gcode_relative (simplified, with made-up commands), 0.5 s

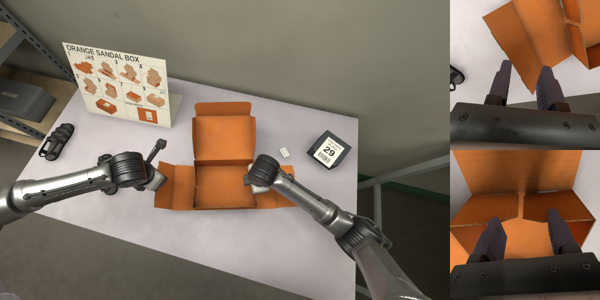R 360 -110 94, -1 1 -100, -99 -15 0, 58. L 363 225 173, 12 -7 -99, -58 -81 -2, 36. Base. Head 0 69. Camera 216 0 804, 36 0 -93, 0 -100 0

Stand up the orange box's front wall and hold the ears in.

T1 G91 G1 X-0.2 Y0.3 Z-1.0 A0.0 B0.0 C0.0 S57.7
T2 G91 G1 X-9.7 Y83.1 Z-36.9 A-16.3 B17.8 C28.5 S36.0
